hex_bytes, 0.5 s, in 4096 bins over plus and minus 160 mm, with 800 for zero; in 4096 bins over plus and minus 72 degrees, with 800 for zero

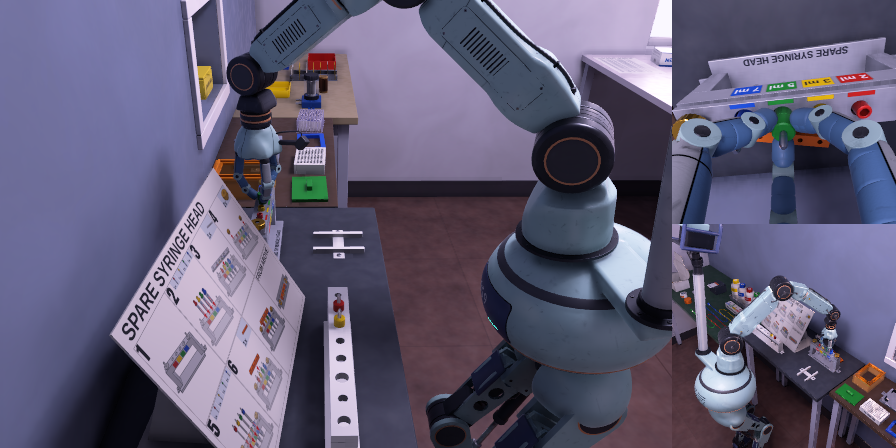R -149 526 1051, 1 100 0, -59 1 -81, 13, tips 0 -14 146, 12 7 146, -13 7 146. Base. Camera 1452, 1 49 87, 100 -1 0

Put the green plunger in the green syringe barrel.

801800805800800800DC18007588348B8868848746872840800800800
